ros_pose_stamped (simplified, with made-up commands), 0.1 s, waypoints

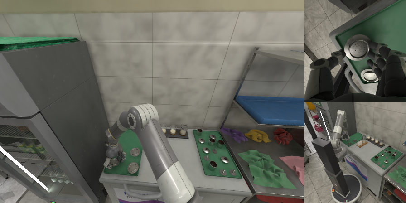R 547 321 56, -13 14 -98, 69 -70 -19, 64, tips 0 -39 176, 30 48 179, 0 48 178, -30 50 178. Base. Camera 28 139 901, 83 -17 -54, -20 -98 0
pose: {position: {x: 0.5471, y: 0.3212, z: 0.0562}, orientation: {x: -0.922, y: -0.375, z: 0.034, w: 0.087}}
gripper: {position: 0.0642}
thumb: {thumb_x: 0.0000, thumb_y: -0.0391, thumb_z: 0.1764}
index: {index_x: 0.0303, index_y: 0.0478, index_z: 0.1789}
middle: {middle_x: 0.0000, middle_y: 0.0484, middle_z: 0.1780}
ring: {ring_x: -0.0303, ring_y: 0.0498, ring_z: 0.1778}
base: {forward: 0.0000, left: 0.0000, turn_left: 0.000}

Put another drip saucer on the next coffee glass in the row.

pose: {position: {x: 0.5575, y: 0.2920, z: 0.0886}, orientation: {x: -0.922, y: -0.375, z: 0.036, w: 0.088}}
gripper: {position: 0.0495}
thumb: {thumb_x: 0.0000, thumb_y: -0.0340, thumb_z: 0.1755}
index: {index_x: 0.0303, index_y: 0.0421, index_z: 0.1782}
middle: {middle_x: 0.0000, middle_y: 0.0462, middle_z: 0.1785}
ring: {ring_x: -0.0303, ring_y: 0.0494, ring_z: 0.1778}
base: {forward: -0.0001, left: 0.0000, turn_left: -0.001}
